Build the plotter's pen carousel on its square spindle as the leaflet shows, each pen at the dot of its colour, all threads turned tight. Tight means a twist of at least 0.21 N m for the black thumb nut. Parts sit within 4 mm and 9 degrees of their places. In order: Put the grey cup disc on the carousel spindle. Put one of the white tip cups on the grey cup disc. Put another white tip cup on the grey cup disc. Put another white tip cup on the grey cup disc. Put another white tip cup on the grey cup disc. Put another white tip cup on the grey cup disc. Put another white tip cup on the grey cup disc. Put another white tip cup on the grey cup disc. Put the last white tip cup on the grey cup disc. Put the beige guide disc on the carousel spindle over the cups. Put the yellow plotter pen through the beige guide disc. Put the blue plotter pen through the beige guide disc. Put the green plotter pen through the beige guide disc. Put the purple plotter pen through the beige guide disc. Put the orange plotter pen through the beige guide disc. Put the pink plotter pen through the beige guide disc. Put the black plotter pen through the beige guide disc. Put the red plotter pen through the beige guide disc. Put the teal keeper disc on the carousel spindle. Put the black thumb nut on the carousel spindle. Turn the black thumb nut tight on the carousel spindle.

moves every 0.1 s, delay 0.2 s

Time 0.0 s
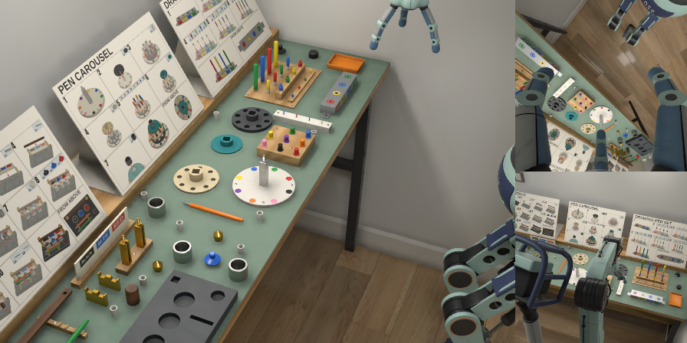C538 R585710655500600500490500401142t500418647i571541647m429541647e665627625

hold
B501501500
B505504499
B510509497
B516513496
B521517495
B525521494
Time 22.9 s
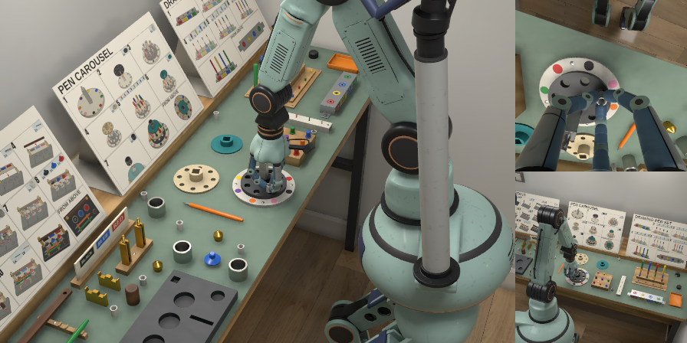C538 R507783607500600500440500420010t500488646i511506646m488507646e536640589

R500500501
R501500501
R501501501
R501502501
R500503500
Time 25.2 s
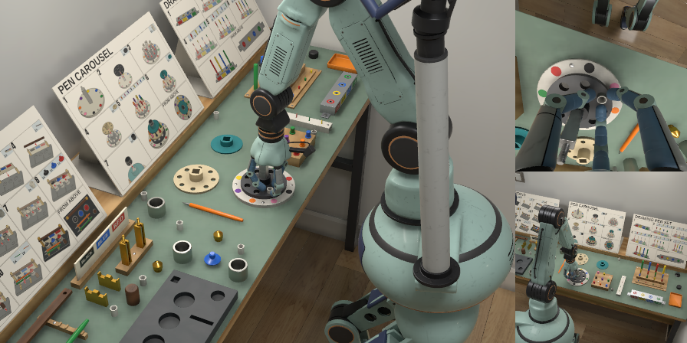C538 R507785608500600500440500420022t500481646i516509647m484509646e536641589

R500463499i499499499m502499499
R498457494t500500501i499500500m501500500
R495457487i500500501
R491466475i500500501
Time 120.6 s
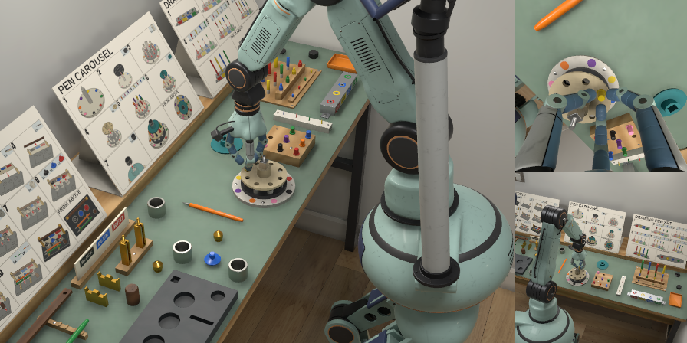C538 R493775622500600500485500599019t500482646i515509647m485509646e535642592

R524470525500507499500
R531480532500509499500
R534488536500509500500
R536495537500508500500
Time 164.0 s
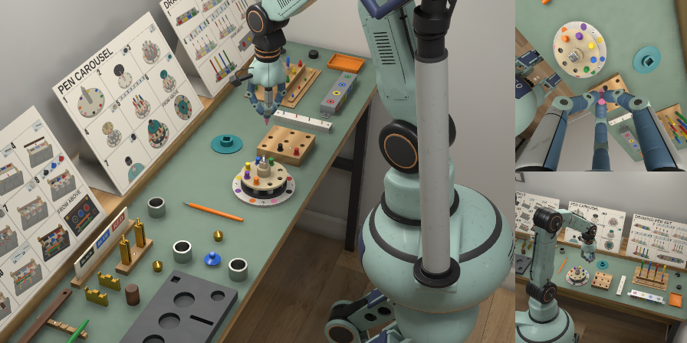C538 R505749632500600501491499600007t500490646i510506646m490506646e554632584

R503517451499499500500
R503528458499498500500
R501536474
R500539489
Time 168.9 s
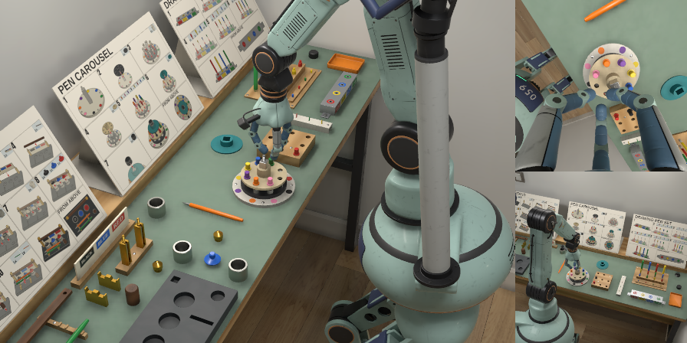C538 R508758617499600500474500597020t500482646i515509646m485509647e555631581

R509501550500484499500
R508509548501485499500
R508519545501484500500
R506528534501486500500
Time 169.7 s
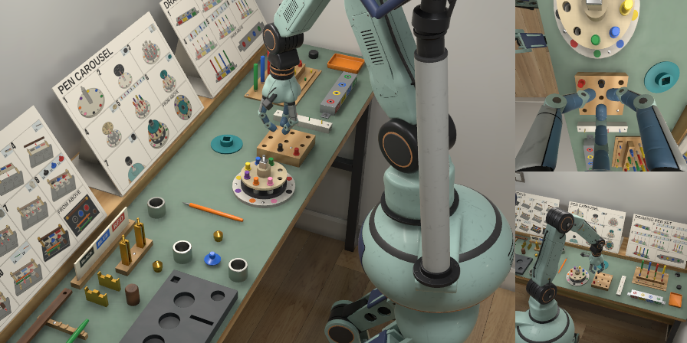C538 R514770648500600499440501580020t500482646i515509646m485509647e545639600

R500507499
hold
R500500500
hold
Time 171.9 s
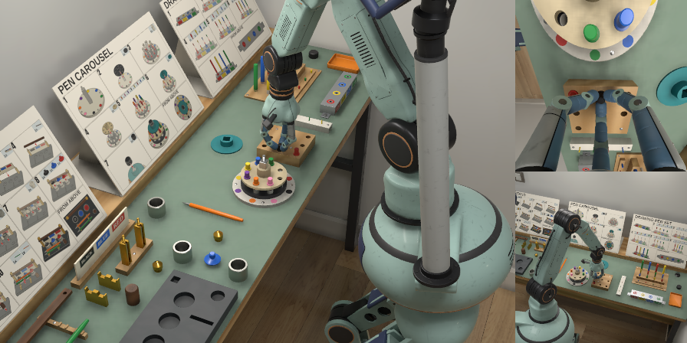C538 R514783648500600500439500579009t500487647i511506647m489506647e539646608

Rt500505497i493496496m508495496
hold
hold
R500491500
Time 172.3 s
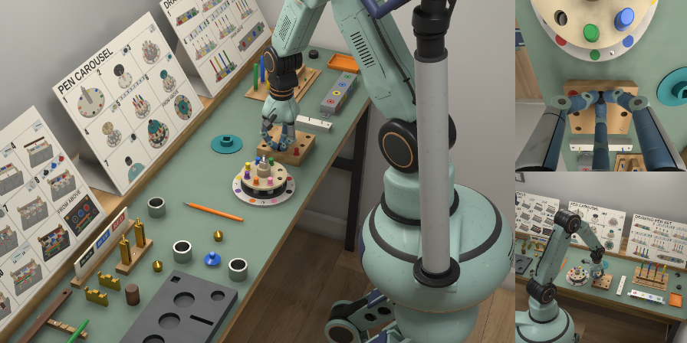C538 R514783648500600500439500579007t500488646i510506646m490505647e539646608

R500481500
R500471500
R501463500
R500457499500499499500
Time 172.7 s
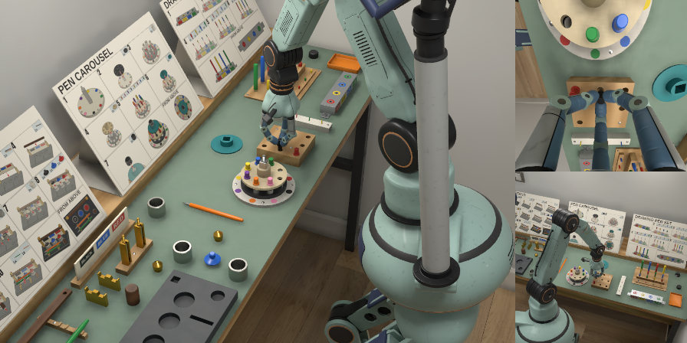C538 R514775648499600500439500580007t500488646i510506646m490505647e542642604

R500453497t500507497i492496496m509495495
R500457486500496500500i491495495m510495494
R499464473500494500500t500508496
R499477462500493499500i490495494m510494494
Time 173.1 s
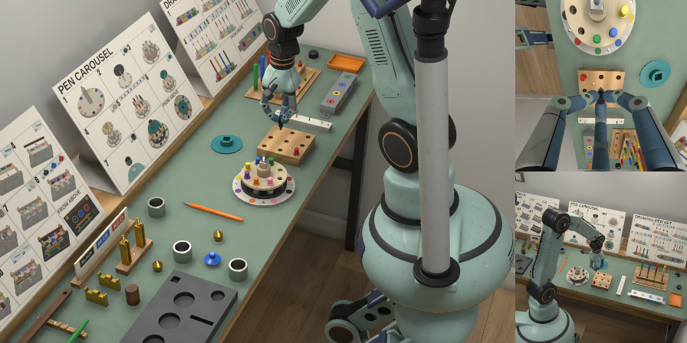C538 R514756646500600500437499578007t500488646i510506646m490505646e551635592

R499489455499492499500
R498499452499492500500
R498508453499493500500
R499521460499493500500
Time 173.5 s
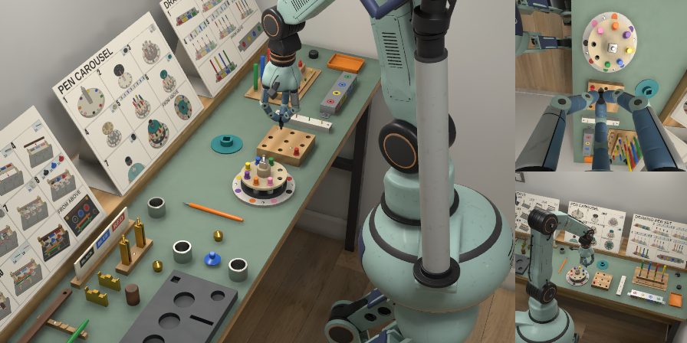C538 R513750627500600501428499570007t500488646i510506646m491505646e559630579

R499532469499493500500
R499537482499495500500
R499537494
R500529499
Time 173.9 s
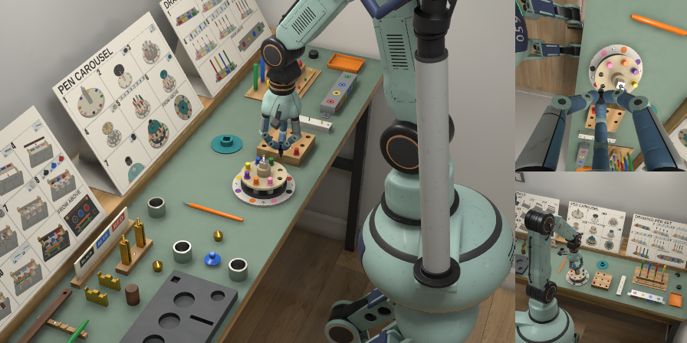C538 R513760614501600501423500563007t500488646i510506646m491505646e559630578

R500520500
R500510500
hold
hold
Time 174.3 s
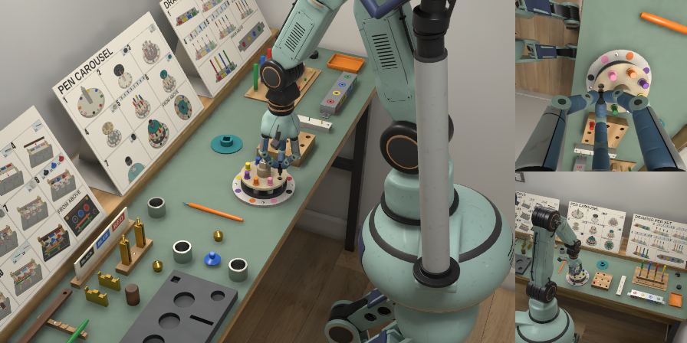C538 R513771613500600500422500563007t500488646i510506646m491505646e548634585

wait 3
R500501501
hold
R500502500
R500503500
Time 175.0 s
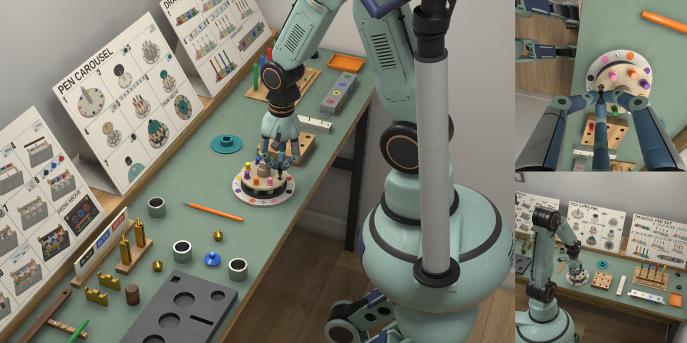C538 R513772613500600500422500563007t500488646i510506646m491505646e548634585

R500505500
R499505500
R499505500
R500505500
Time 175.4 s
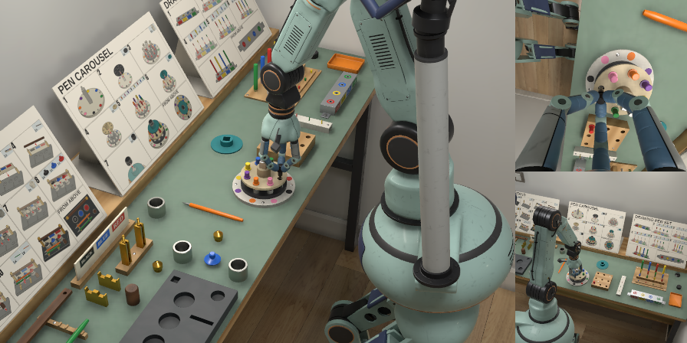C538 R513773613500600500422500563007t500488646i510506646m491505646e547635586

R501505500
R500505500
R500505500
R500505500
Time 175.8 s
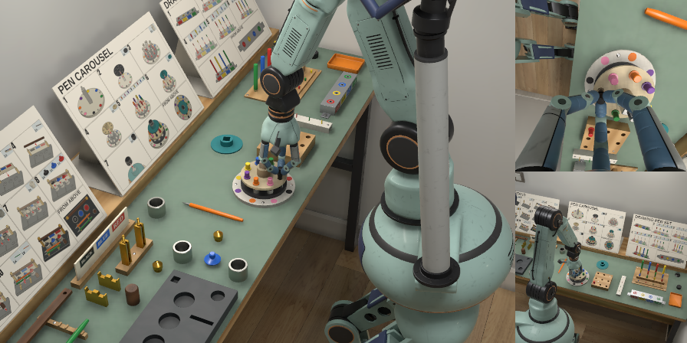C538 R513775613500600500422500563007t500488646i510506646m491505646e545636587

R500505500
R500505500
R500505500i491494495
R500504500
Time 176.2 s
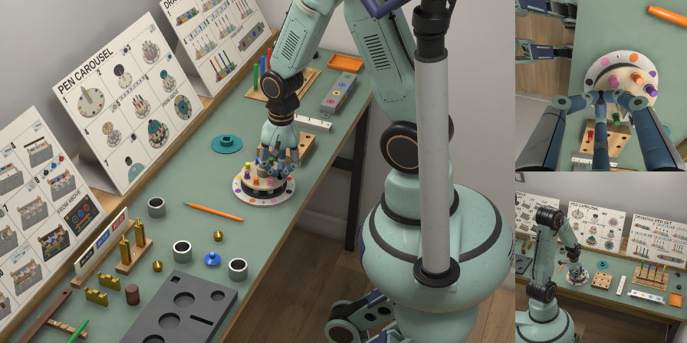C538 R513778613500600500422500563007t500488646i510506646m491505646e543637588

hold
hold
Rt500506497i493496496m507495496
Rt500502499i498499499m503498499
Rt500499500i501501500m499501500
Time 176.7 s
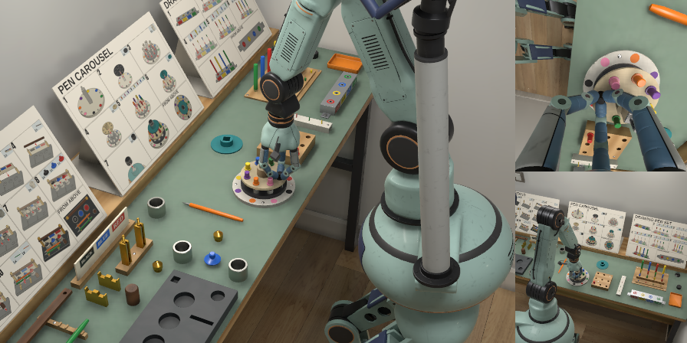C538 R513779613500600500422500563007t500488646i510505646m491505646e542637589

Rt500497500i503502500m497502500
Rt500496500i503502500m496502500
hold
Ri502501500m497502500
Rt500499500i502501500
R500499500m498501500
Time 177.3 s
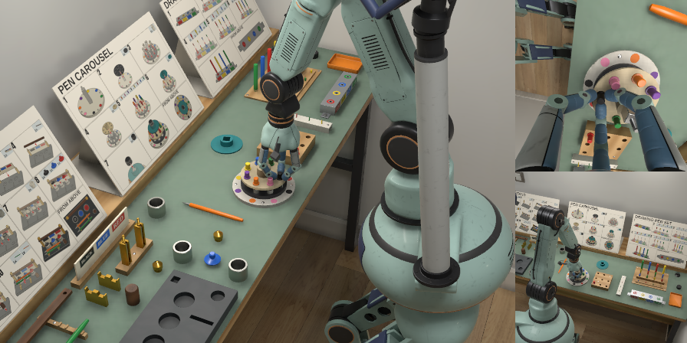C538 R513779613500600500422500563015t500484646i514507646m487507647e542637589

R500491500m499501500
R500480500
R501468501500499500500
R502461505500498500500
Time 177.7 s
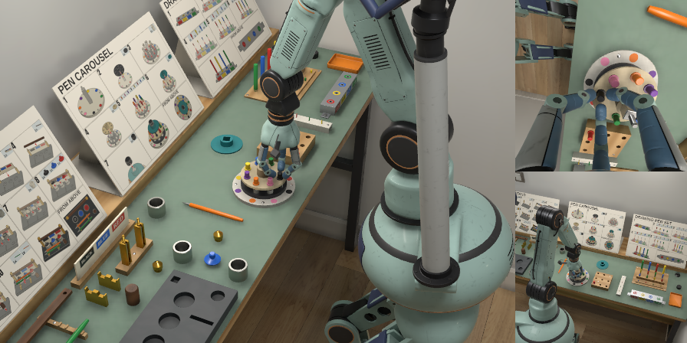C538 R513775613500600500422500563019t500483646i515508646m485509647e546635587

R507462517500495500500t500499500
R511467531500493500500
R515481542500492499500
R517495547500492499500
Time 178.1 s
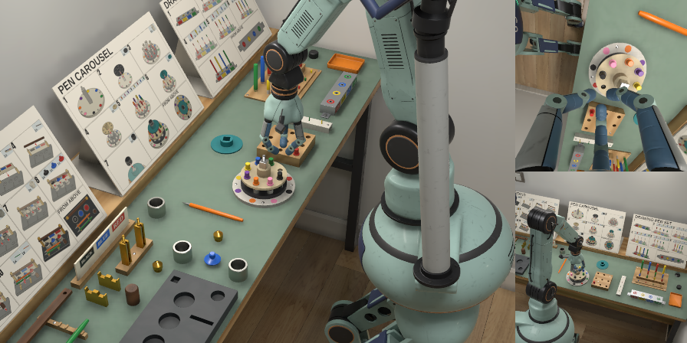C538 R515758621499600500418499557020t500482646i515508646m485509647e558630580

R517509547500492499500
R516521542500492500500
R511532528501493500500
R505538514501495499500
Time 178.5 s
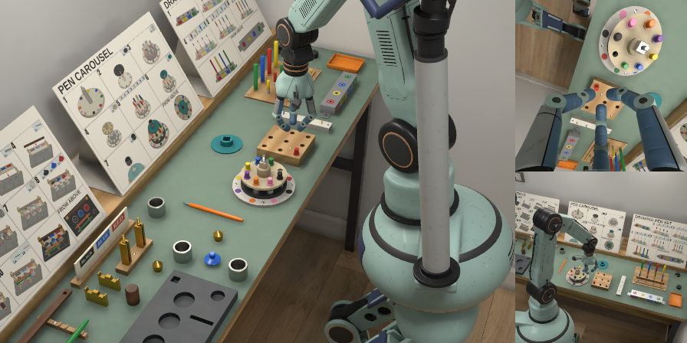C538 R522761640499600499412500547020t500482646i515508646m485509647e553633590

R501533505
R500523502
R501512500
hold
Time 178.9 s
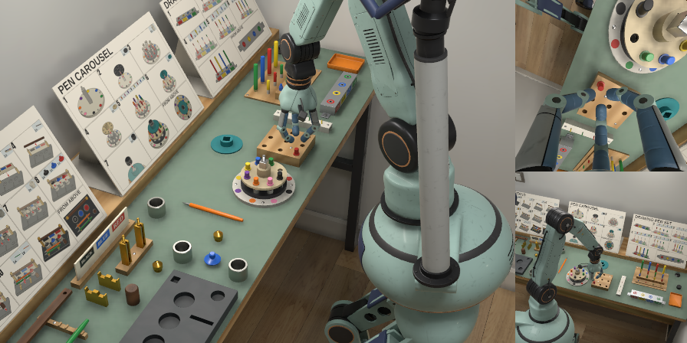C538 R524773644500600499410501543020t500482646i515508646m485509647e548638600

hold
hold
hold
R500507499
R500515499
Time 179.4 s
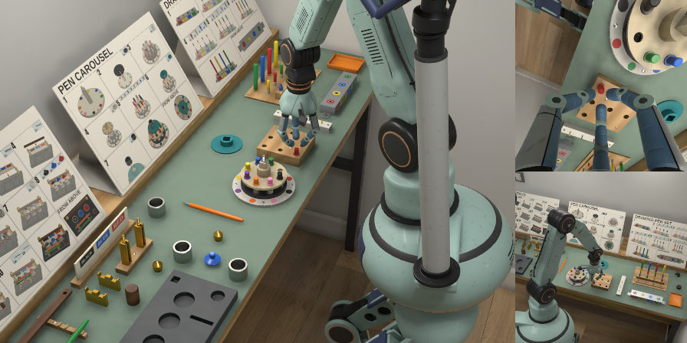C538 R524775644500600500410500543020t500482646i515508646m485509647e546639601

R500517499
R500514500
R500509500
hold
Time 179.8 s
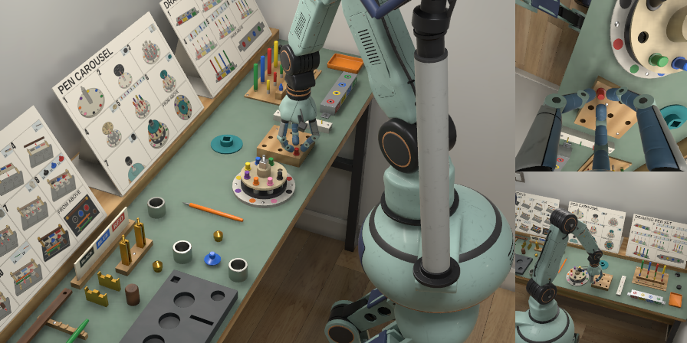C538 R524781643501600500410501543020t500482646i515508646m485509647e543643606

hold
Rt500504500i496498500m504497500
hold
Rt500504500m504497500
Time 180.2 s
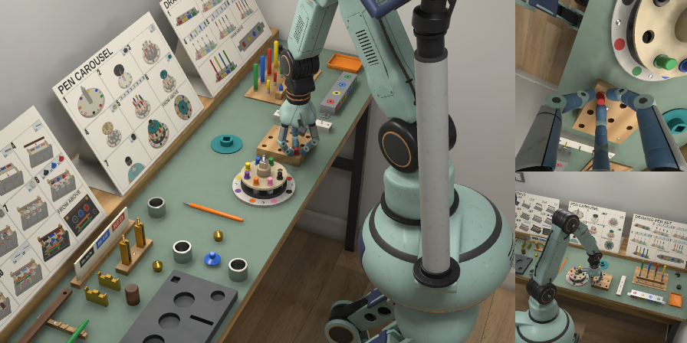C538 R524783643500600500410500543018t500483646i515508646m485509647e543643606

Rt500504500i496498500m505498500
Rt500504500i496498500m505498500
Rt500502500i496498500m501500499
Rt500502499i497498498m504497497
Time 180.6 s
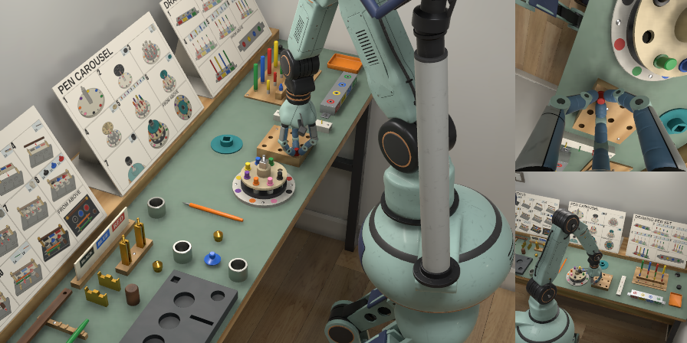C538 R524783643500600500410500543009t500487647i511506647m489506647e543643606

Rt500505497i493496495m508495495
Rm509495495
Rm508496496
hold
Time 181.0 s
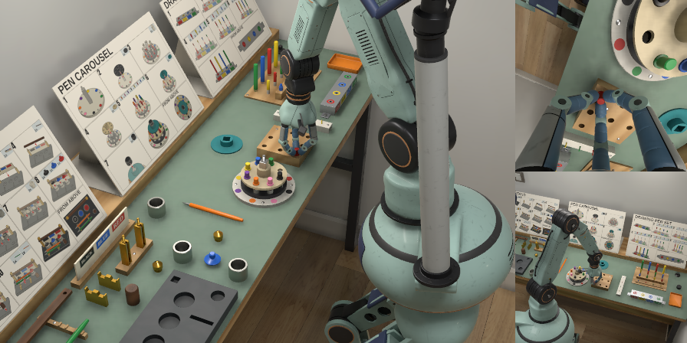C538 R524783643500600500410500543008t500488646i510506646m490505646e543643606

hold
R500491500
R500481500
R500471500t500506497i493496496m508495495
R500463500
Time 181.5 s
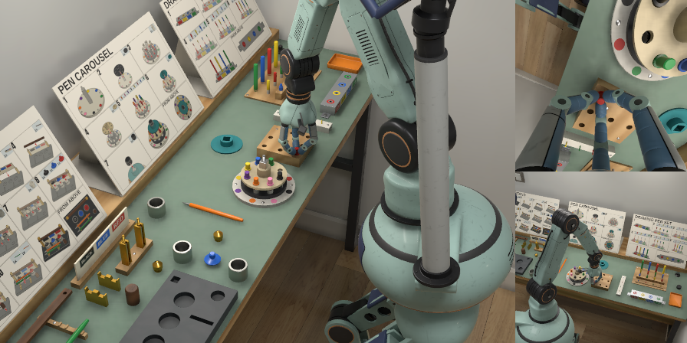C538 R524781643500600500410500543008t500488646i510506646m490505646e543642605

R500456499500499500500i492496496m509495495
R500454498500497500500t500507497i491495495m510495495
R497459492500491500500t500507496m510494494
R492466485500485500500
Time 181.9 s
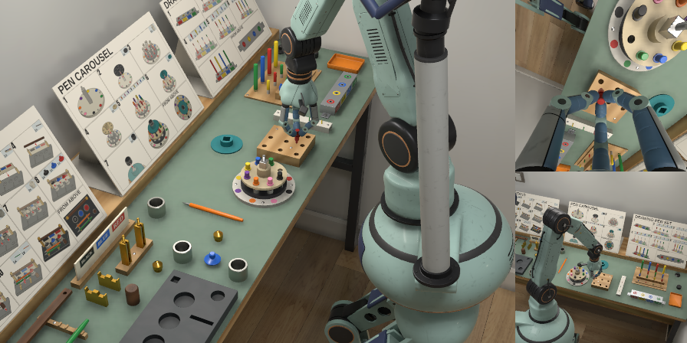C538 R524763643500600500409500542007t500488646i510506646m490505646e554634591

R487478477500483500500
R484488470499483499500
R484499467499483499500
R484509468499482500500
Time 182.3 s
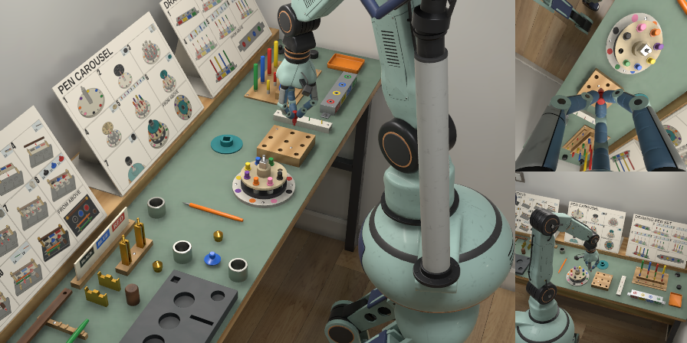C538 R521751637499600501403499525007t500488645i510506646m490505646e559630583

R487521475500482501500
R490530483500484501500
R495535491499490500500
R498536497499495500500
